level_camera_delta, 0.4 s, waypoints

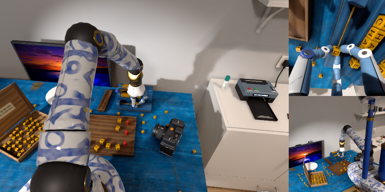R -18 682 680, 4 100 8, 28 -9 96, 18, tips 0 -17 146, 15 9 146, -14 8 147. Base. Camera 731, 2 68 73, 100 -3 0

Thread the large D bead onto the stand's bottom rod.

R490499501500500500485t500503499i495498498m504498498
